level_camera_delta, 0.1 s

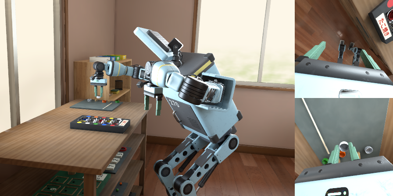R -337 379 2012, 0 100 1, -99 0 17, 29. L 37 321 1359, 0 100 -1, -45 1 89, 110. Base. Camera 453, 1 19 98, 100 -4 0

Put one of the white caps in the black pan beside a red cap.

R517491453500500500494 L500500500 B500500500
